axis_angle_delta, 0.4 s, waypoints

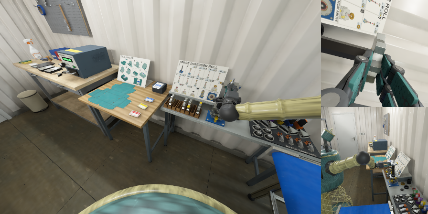R 760 -366 269, 93 -37 4, -4 1 100, 18. Base. Camera 135 7 615, 76 8 -65, 11 -99 0

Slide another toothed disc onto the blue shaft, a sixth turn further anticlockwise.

position: 0.1 -0.1 -8.5; rotation: -0.40 -0.91 -0.09 0.9; gripper: 0.0
base: 0.0 0.0 0.0
